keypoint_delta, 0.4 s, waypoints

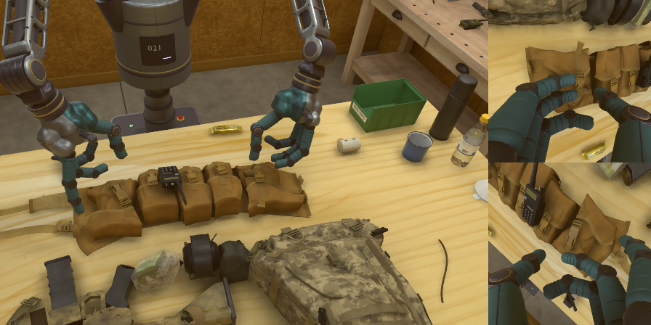R -344 887 825, 34 94 6, -54 25 -81, 38, tips 0 -73 232, 37 125 231, 0 -7 220, -37 -34 165. L 167 917 938, -27 88 -39, -95 -31 -5, 38, tips 0 73 232, 37 1 225, 0 6 220, -37 35 178. Camera 1036, 5 71 70, 100 -7 0

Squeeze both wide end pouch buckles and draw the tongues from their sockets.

R495543483522492486496503501t500499500i500500500m500500500r500500499 L502519496497498498505500499t500500500i500500500m500500500r500500490
